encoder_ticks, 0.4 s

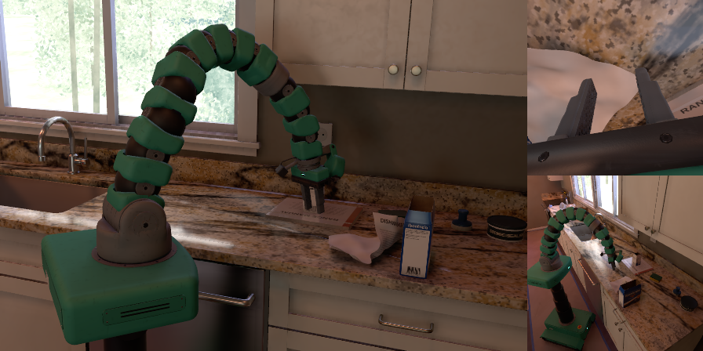R joints -4 10 -13 26 32 13 -14, 571 115 123, 19 0 -98, -18 98 -4, 42. Torso joints 422. Camera -260 -1191 619, 44 86 -26, 89 -45 3
2007,2162,1895,2339,2409,2193,1883,42,422

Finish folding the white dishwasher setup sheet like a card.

2028,2177,1932,2323,2321,2209,1713,42,422
